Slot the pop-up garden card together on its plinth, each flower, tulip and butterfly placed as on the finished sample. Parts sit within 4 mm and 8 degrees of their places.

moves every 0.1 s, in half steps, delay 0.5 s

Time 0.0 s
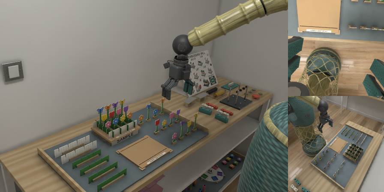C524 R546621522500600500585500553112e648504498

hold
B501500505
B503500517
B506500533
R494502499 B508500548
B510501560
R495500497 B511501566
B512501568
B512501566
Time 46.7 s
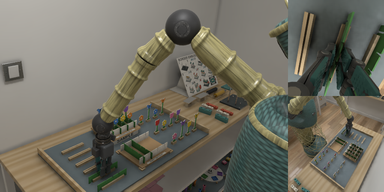C524 R468692477500600500571500430014e536536470

hold
R500470500500498500500
R502440502500494500500
R512428512502480500500
R524436524502468500500
R533456537500464500500e548466555
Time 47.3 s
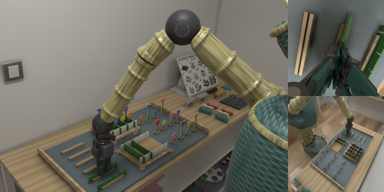C524 R468693477500600500571500430002e536536471

R539476542498464498500
R542488544500464500500
R541496542500464500500
R541498540500464500500
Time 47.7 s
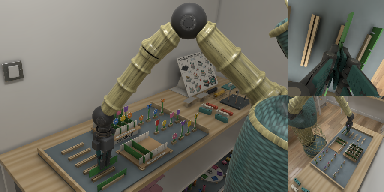C524 R469683478500600500576500435002e542529471

R539500540500464498500
R537500540502464500500e531498554
R537502539502464500500e533498553
R537500539500464500500
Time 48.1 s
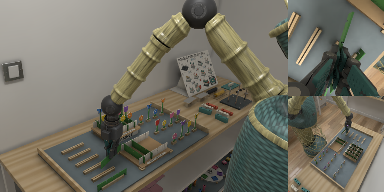C524 R477676487500600500591500458002e551523483

R537500539500462500500
R537498539500462500500
R536500537500464498500
R536500537502464500500
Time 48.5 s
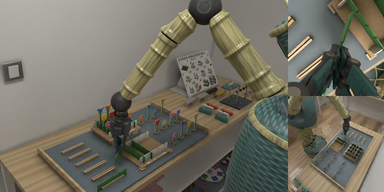C524 R486676495500600500599500484002e558522494

R537500539502464500500
R539498540500464500500e548506555
R541500542500464500500e551510561
R544500543500464500500
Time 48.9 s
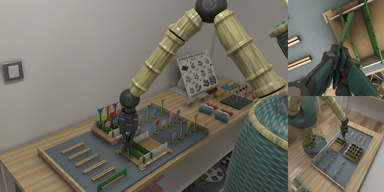C524 R494676504499600500599501512002e566522506

R544500543500464498500
R546502547500464498500
R547504549500466500500
R537514539500476500500e538514536
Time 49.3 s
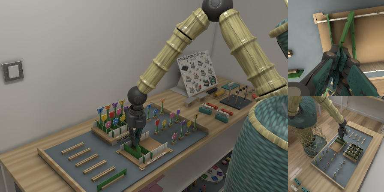C524 R501676511499600500594500535002e575522516

R522520521502488500500e513514520
R507514507e499508508
R500504500502498500500e496500501
Re498500498
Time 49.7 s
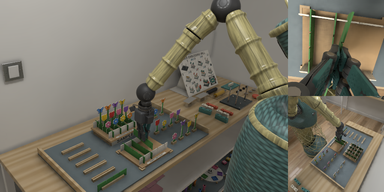C524 R512676522500600499579501562002e587524528

hold
hold
R500502498498500498500
R502508498
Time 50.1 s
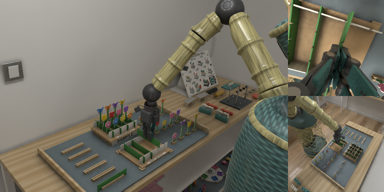C524 R517680527500600500571501571002e592527534

R502512500
R500510500
R500510498
R500510498
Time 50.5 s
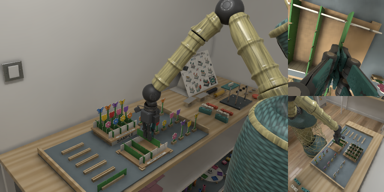C524 R517680528499600500570500571002e592527534

R500512500
R500512500
R500510498
R500510498
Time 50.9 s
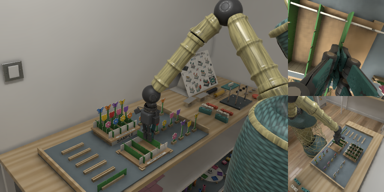C524 R517682527500600499570501571002e591529535

R500510500
R500512500
R500510498
R500510498
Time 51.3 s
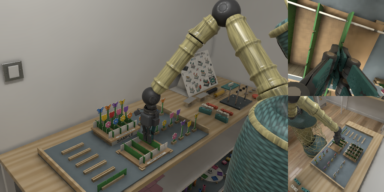C524 R517684527500600499570501571002e589530535

R500510500
R500512500
R500510500
R500506500
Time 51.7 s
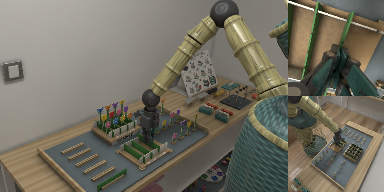C524 R517686527500600499570501571002e587531535

R500504498500500500510
R500502498500500500508
hold
hold
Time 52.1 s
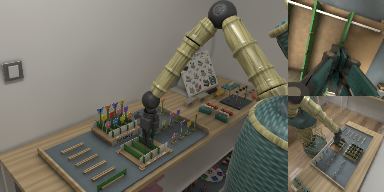C524 R517689527500600499570501571002e585532535

hold
hold
R500470500
R497444494500504500500e536472496
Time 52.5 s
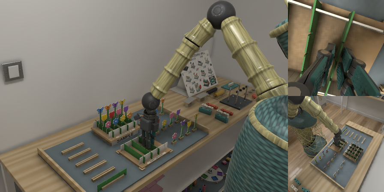C524 R517690527500600499570501571016e584533534

R485450472500516500500
R472478452500526500500
R473496462500520500500e476496480
Re505512515
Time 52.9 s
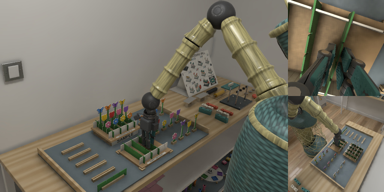C524 R517690527500600499570501571014e584533534

Re520520535
R500500498500504500510e515518528
R483500472500516500500e487504496
R470498452500530500500e459490462
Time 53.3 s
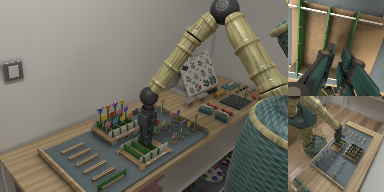C524 R514681522500600499577501563014e585527529

R467496447500536500500
R469498450500538500500
R472500454500536500500
R472500454500536500500
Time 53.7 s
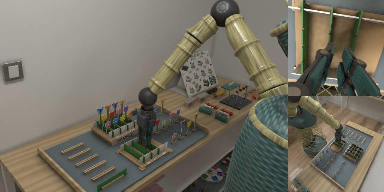C524 R512682520500600499581501558023e587530534

R472500454500536500500e462492452
R474500456500536500500
R475500458498538500500
R472498456500538500500
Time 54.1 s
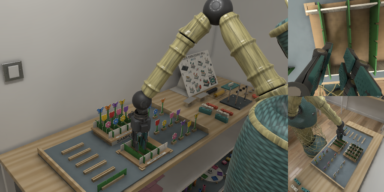C524 R506681509500600499594500535024e577527523

R472498456500536500500
R474500456500536500500
R475500458500536502500e471496450
R472500456500536502500
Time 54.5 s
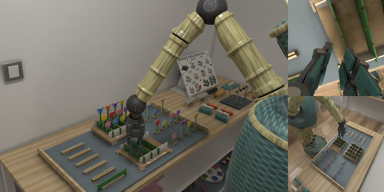C524 R500681499500600500600500508024e568524512

R472500454500538500500
R471500450500538500500
R469502448500536500500
R469502446498536500500
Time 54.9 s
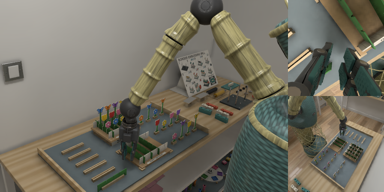C524 R494681490500600500598500480024e560523499

R467506445498536500500e472508444
R467510447500534500500e470512444
R475518458500524500500
R486522474500514500500
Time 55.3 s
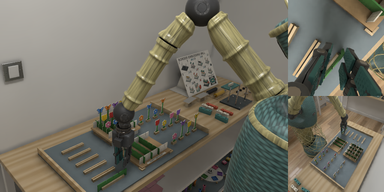C524 R488681480500600500589500454024e553522486

R494516491
R498504498500502502500
hold
hold
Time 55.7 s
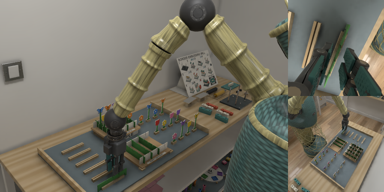C524 R481683468500600500574500433024e547524473

R500516500
R500532500500500500490
R500534500
R500524500
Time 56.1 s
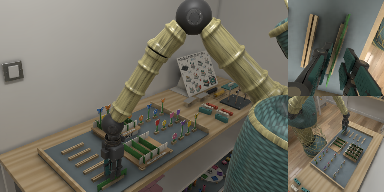C524 R479686466500600500571501429024e544526469

R502512500
hold
hold
R500500498500500500486
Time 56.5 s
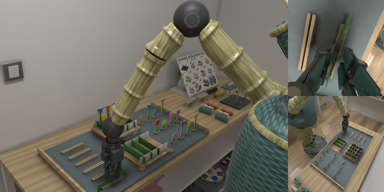C524 R479690466500600500571501429014e542528469

hold
hold
hold
hold
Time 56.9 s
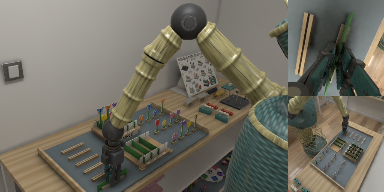C524 R479692466500600500571501429014e540530468

hold
R500470500500498500500
R503440504500494500500e537462516
R516426522500482500500
R527434542500470500500
R536456557498464498500
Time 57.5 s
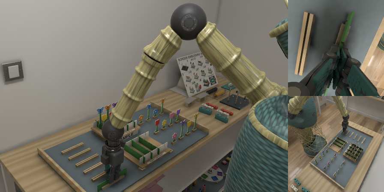C524 R479692466500600500571501429002e540530468

R538478561500462498500
R540492560500462500500e540492570
R540498558500464500500e538498571
R538500559502464500500e535500567
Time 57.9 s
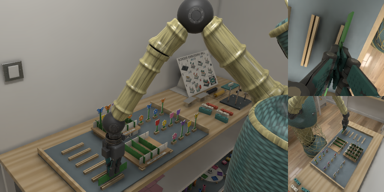C524 R480684466499600501573501432002e547524471

R536500557502462500500e535502563
R535500553500464500500
R535500551500464498500
R533498553502462500500
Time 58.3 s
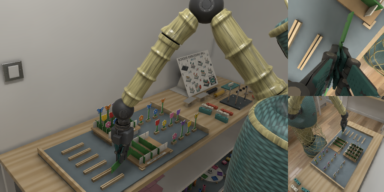C524 R489676480499600500591501458002e557519487

R533498553502462500500
R535500551500464500500e547510563
R535500551500464500500e549514565
R535500553500464500500e551512561
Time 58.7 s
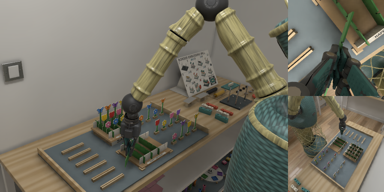C524 R497676492499600499599501484002e565519501

R535500553502464500500e550514557
R537500555502462500500
R540500558500462500500
R540500560500464500500
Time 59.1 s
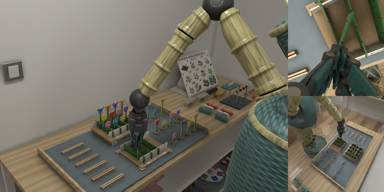C524 R504676504499600499599501512002e575521514

R543500562502464500500e566522556
R543500564502464500500
R543504564500468498500
R533514549500478498500
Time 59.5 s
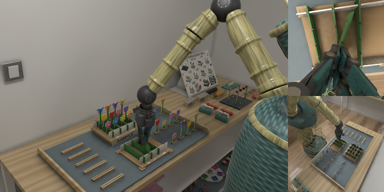C524 R511676514499600500593501536002e586524527

R517520528502488500500
R503514508
R500504500
R502500498500500500500
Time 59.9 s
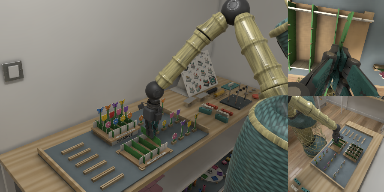C524 R521676529499600499578501563002e601529540

hold
hold
R500502498500500498500
R500506498
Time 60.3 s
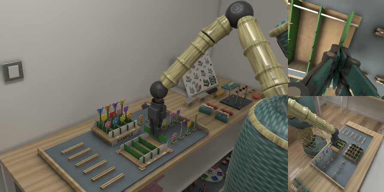C524 R526680536499600499570501571002e606532545

R500510498500500498500
R500512500
R500512500e494508503
R500510498e494506503
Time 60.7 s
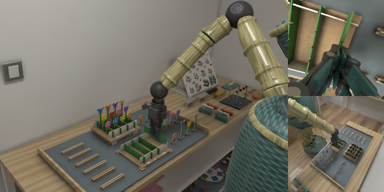C524 R526680536499600499570501571002e606532545

R500510498e492504501
R500510500e492504501
R500512500e492506501
R500510500e492506501
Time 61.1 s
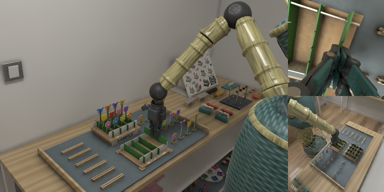C524 R526681536501600499570500571002e605533545

R500510498e492506501
R500510498e492506501
R500512500e492506501
R500510500e492506501
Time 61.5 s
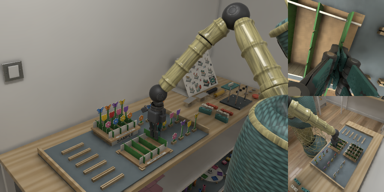C524 R526684536501600499570500571002e603535546

R500510500e492506501
R500510498e492506501
R500510498e492506501
R500506500e494504501
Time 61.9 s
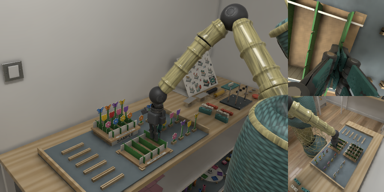C524 R526687536501600499570500571002e601536546

R500504500500500500510e498502500
R500502500500500500508e498504500
Re498502500
hold
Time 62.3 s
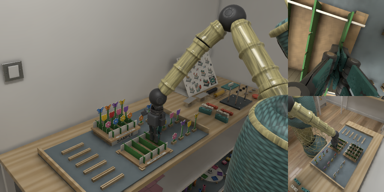C524 R526689536501600499570500571002e600537546

R500500498
hold
hold
R500470500
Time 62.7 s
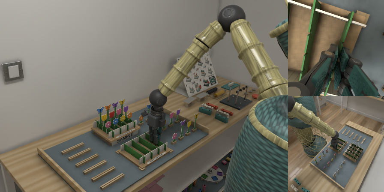C524 R526690536500600499570500571013e599537546

R500442500500502500500e539476493
R504440499500514500500e537470490
R508458501500528500510e522472484
R511470504500536500500e515470479
R517478505500538500500e513474480
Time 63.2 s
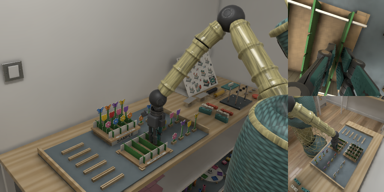C524 R526690536500600499570500571014e599537546

R521484507502536500500e509476480
R521488507500536500500
R521492507500536498500
R521494505500536498500
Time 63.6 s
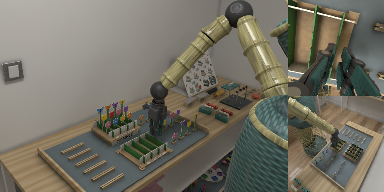C524 R527679536500600499577500564018e606531544

R521494505502536500500
R521496505502536500500e501482480
R521498507500536500500e504486485
R522500509500536500500e499484482
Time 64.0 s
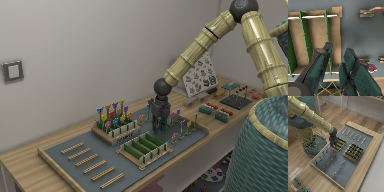C524 R531676538500600500592500540024e608526540

R521498507500536500500e495482481
R521498505500536500500e495484481
R521498505500536500500e494484479
R523500506502536500500e492486479
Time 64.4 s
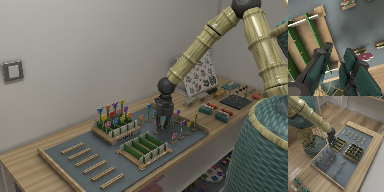C524 R536674539500600500599500514024e608521535

R523500506502536500500e493486481
R523500506500536498500e493486481
R523500506500536500500e495488481
R526500508500536500500
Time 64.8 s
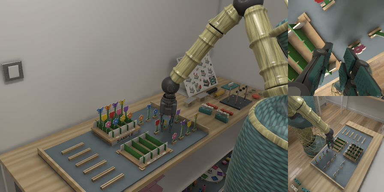C524 R540674541500600500599500486024e608517531

R528500508500536500500
R528502508500534500500
R523512506502528498500
R517518503502520498500
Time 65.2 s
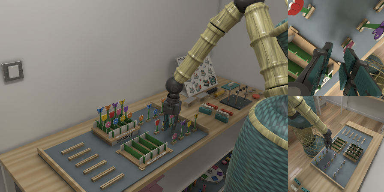C524 R545674542500600500593500463024e607514527

R508514501500510500500
hold
R502500500500500500500
hold
